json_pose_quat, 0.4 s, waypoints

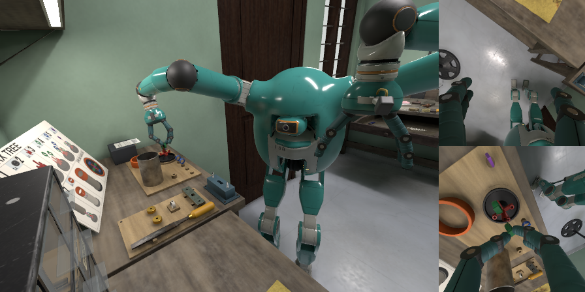R 284 -527 108, 10 27 -96, -54 82 18, 10, tips 0 -10 145, 12 8 147, -12 26 147. L 481 160 216, 0 0 -100, 0 -100 0, 126, tips 0 75 145, 12 -74 147, -12 -74 147. Base. Camera 939 65 415, -83 -40 -38, -41 91 -8
{"right": {"position": [0.284, -0.527, 0.108], "rotation": [0.089, -0.272, 0.951, 0.119], "gripper": 0.010, "thumb": [0.000, -0.010, 0.145], "index": [0.012, 0.008, 0.147], "middle": [-0.012, 0.026, 0.147]}, "left": {"position": [0.481, 0.160, 0.216], "rotation": [0.000, 1.000, 0.001, 0.000], "gripper": 0.126, "thumb": [0.000, 0.075, 0.145], "index": [0.012, -0.074, 0.147], "middle": [-0.012, -0.074, 0.147]}, "base": [0.000, 0.000, 0.000]}

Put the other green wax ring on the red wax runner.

{"right": {"position": [0.282, -0.526, 0.099], "rotation": [0.075, -0.286, 0.945, 0.139], "gripper": 0.000, "thumb": [0.000, -0.002, 0.142], "index": [0.012, -0.004, 0.141], "middle": [-0.012, 0.027, 0.147]}, "base": [-0.001, 0.000, 0.000]}
